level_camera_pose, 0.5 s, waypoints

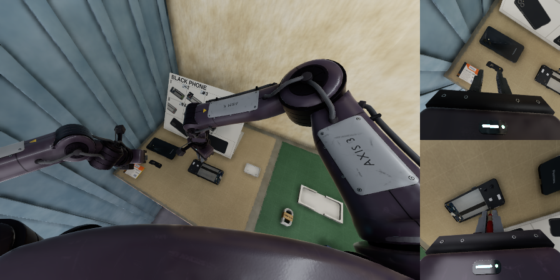R -38 606 335, 0 100 0, -70 0 71, 10. L -286 544 302, 0 89 45, 100 0 0, 30. Base. Head 5 54. Camera 1514, 0 81 58, 100 0 0
R490651334500600500430500571010 L428636326500589545600500500030 B500500500 E500500

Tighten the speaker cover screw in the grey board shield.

R490653333500600500453500588000 L428636325 E501500
